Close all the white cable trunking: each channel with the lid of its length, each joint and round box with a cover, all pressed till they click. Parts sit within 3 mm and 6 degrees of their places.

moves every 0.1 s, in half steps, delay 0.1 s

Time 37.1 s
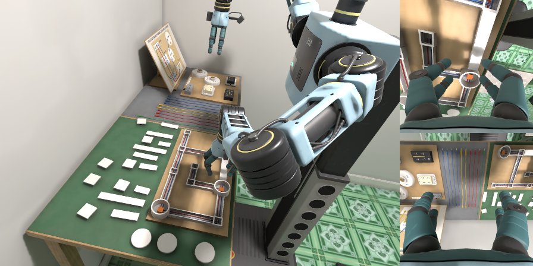C537 R529571495500600500483500401111t519434631i519566631m481566631r481434631e596500529 L534643387500600500600500505053t518534631i519465631m481466631r481534631e538561316

L413498416500456500500m500499500r500501500
L413498416500456500500
L414500415498456501500
L414500415498456501500e515480482
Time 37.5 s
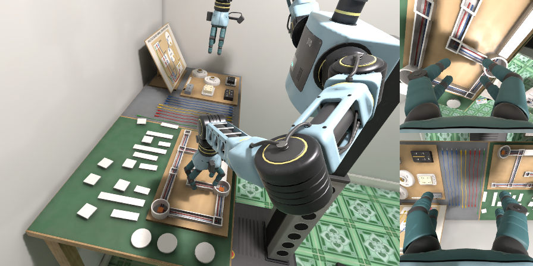C537 R529571495500600500483500401111t519434631i519566631m481566631r481434631e596500529 L519642373501600501595499532055t518536631i519465631m481465631r481535631e544556307

L413500416499456503500
L413498416499456503500
L413498416498456501500
L413498416498456501500
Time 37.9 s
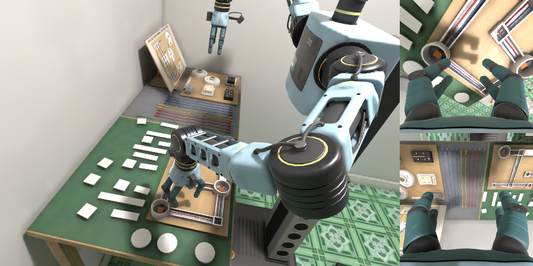C537 R529571495500600500483500401111t519434631i519566631m481566631r481434631e596500529 L503642358500600501583499556055t518536631i519465631m481465631r481535631e547553304

L413500416498456501500
L416500418499456503500
L426504427499456503500
L437510439499458503500
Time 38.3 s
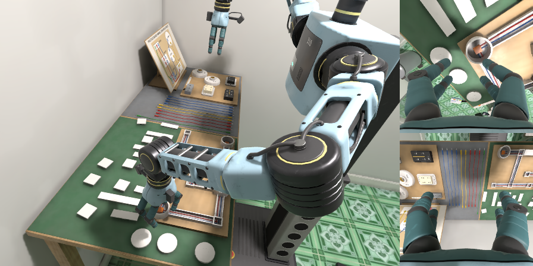C537 R529571495500600500483500401111t519434631i519566631m481566631r481434631e596500529 L488642343501600501565499576055t518536631i519465631m481465631r481535631e546553306

L455518456498464501500
L471524472498474501500
L486518487498484501500
hold
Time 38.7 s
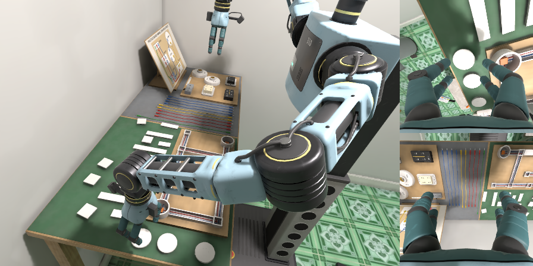C537 R529571495500600500483500401111t519434631i519566631m481566631r481434631e596500529 L478645334501600501546499589055t518536631i519465631m481465631r481535631e542556309

L502502499
hold
hold
hold
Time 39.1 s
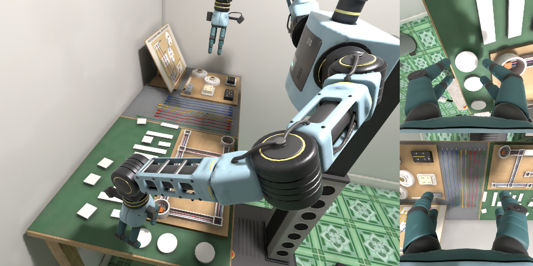C537 R529571495500600500483500401111t519434631i519566631m481566631r481434631e596500529 L478647333500600500543500590055t518536631i519465631m481465631r481535631e542556310

hold
hold
L503496501
hold
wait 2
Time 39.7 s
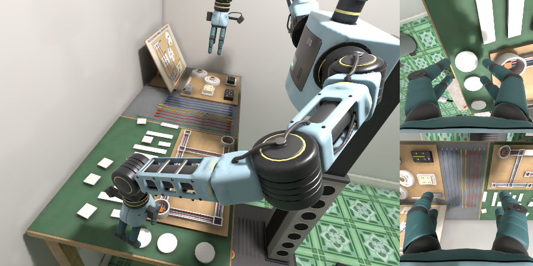C537 R529571495500600500483500401111t519434631i519566631m481566631r481434631e596500529 L478646333500600500543500590055t518536631i519465631m481465631r481535631e542556310

L503522501
L504544500
L504552500
L504546500
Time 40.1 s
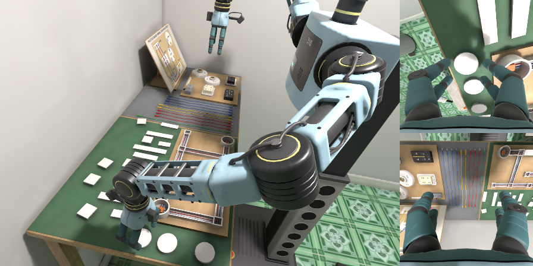C537 R529571495500600500483500401111t519434631i519566631m481566631r481434631e596500529 L478651333501600500543500590055t518536631i519465631m481465631r481535631e541558311

L503534501
L503524501
L501512502
hold
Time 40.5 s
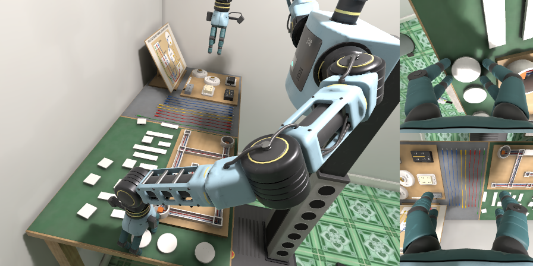C537 R529571495500600500483500401111t519434631i519566631m481566631r481434631e596500529 L478657333501600500543500590055t518536631i519465631m481465631r481535631e540561313

hold
Lt500495500i500505500m500505500r500495500
hold
Lt500495500r500495500
Lt500495500i500505500m500505500r500495500
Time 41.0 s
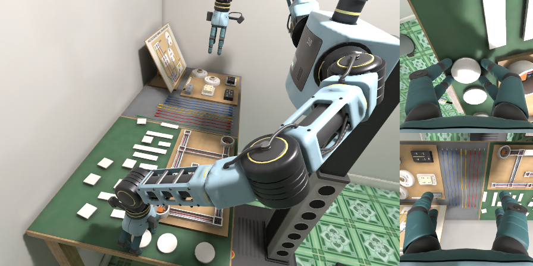C537 R529571495500600500483500401111t519434631i519566631m481566631r481434631e596500529 L478657333500600500543500590048t518532631i519468631m481468631r481532631e540562314

Lt500495500i500505500m500505500r500496500
Lt500497499m500505499r500495499
Lt500494499i500510498m500510498r500489498
Lt500490498i500516496m500516496r500483496
L504498500t500491498i500516496m500516496r500483496
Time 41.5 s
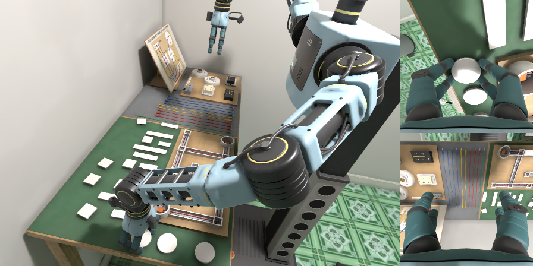C537 R529571495500600500483500401111t519434631i519566631m481566631r481434631e596500529 L478657333500600500543500590041t518528631i519471631m481471631r481529631e540562314

L504486500
L503470501
L504446507r500485496
L510428518
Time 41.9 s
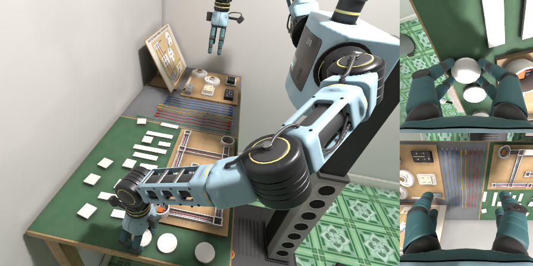C537 R529571495500600500483500401111t519434631i519566631m481566631r481434631e596500529 L478656333500600500543500590039t519527631i519472631m481472631r481528631e541560312

L522428540e511464478
L536440565e507472484
L546466584e500484496
L551488593e490498508
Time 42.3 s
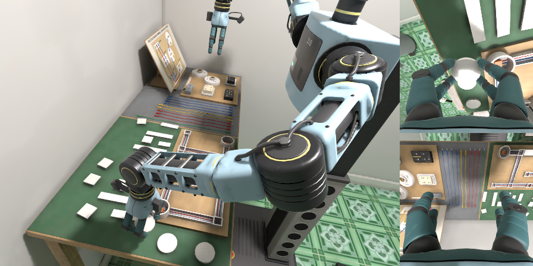C537 R529571495500600500483500401111t519434631i519566631m481566631r481434631e596500529 L481644339500600500543500590039t519527631i519472631m481472631r481528631e543555308

L542504577
L531510556
L516510530
hold
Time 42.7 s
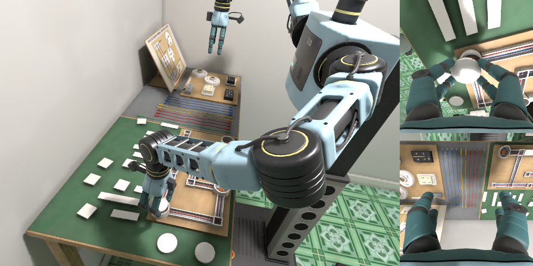C537 R529571495500600500483500401111t519434631i519566631m481566631r481434631e596500529 L488643353500600500543500590039t519527631i519472631m481472631r481528631e542555309

L504500503
hold
hold
L503502501
L503508501
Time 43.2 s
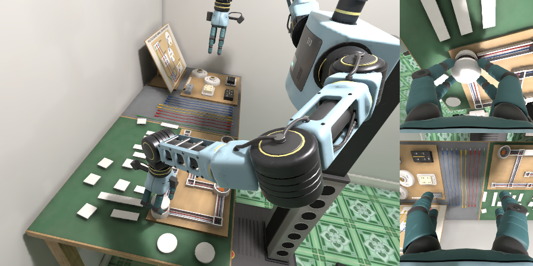C537 R529571495500600500483500401111t519434631i519566631m481566631r481434631e596500529 L489644354500600500543500590039t519527631i519472631m481472631r481528631e541555310

L503514501
L502518499
L502518499
L502516499
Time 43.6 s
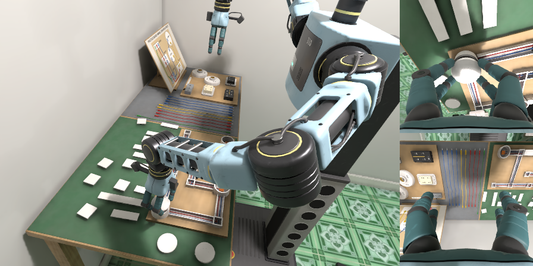C537 R529571495500600500483500401111t519434631i519566631m481566631r481434631e596500529 L489646354501600500543500590039t519527631i519472631m481472631r481528631e541556310

L503516501
L503514501
L503510501
hold
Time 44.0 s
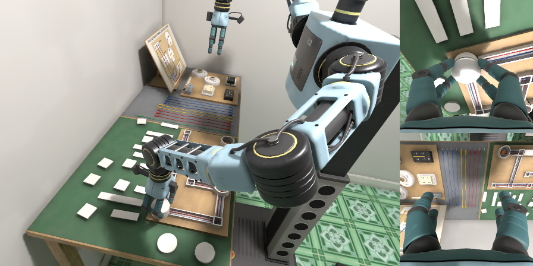C537 R529571495500600500483500401111t519434631i519566631m481566631r481434631e596500529 L489649354500600500543500590039t519527631i519472631m481472631r481528631e540557311

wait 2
Lt500495498i500511497m500511497r500488497
L502502499t500498499i500504499m500504499r500496499
Lt500501500i500499500m500499500r500501500
L502498499t500503500i500497500m500497500r500503500
L504484498t500505500i500495500m500495500r500505500
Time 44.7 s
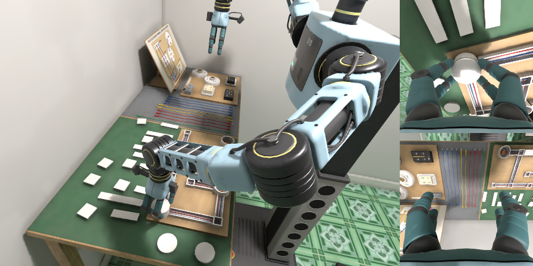C537 R529571495500600500483500401111t519434631i519566631m481566631r481434631e596500529 L489649354500600500543500590041t519528630i519471631m481471631r481529631e540557311

L504468498t500500501i500502500m500502500r500498500
L503468501t500494500i500510499m500510499r500490499
L502480499t500489498i500517497m500517497r500483496
Lt500497500i500503500m500503500r500497500
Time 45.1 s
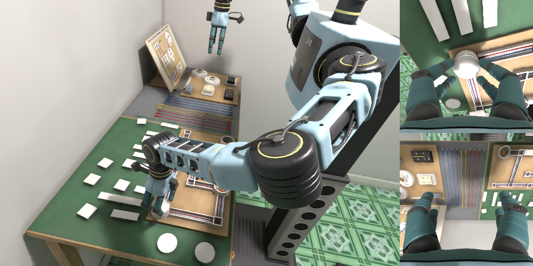C537 R529571495500600500483500401111t519434631i519566631m481566631r481434631e596500529 L489645354500600500543500590037t519527631i519474630m481474630r481526631e541556310

Lt500497501i500502501m500502501r500497501
L503500501t500498502i500501502m500501502r500499502
L503502501
Lt500495500i500504500m500503500r500497500
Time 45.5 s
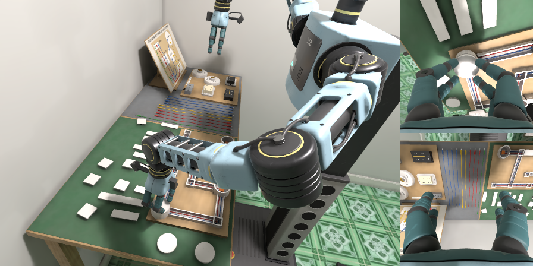C537 R529571495500600500483500401111t519434631i519566631m481566631r481434631e596500529 L489645354500600500543500590027t519522631i519479631m481479631r481520631e541556310

L502502499t500496499i500505499m500505499r500494499
Lt500499500i500501500m500501500r500499500
L503502501t500496498i500506498m500506498r500494498
L503502501t500500501i500499501m500499501r500501501
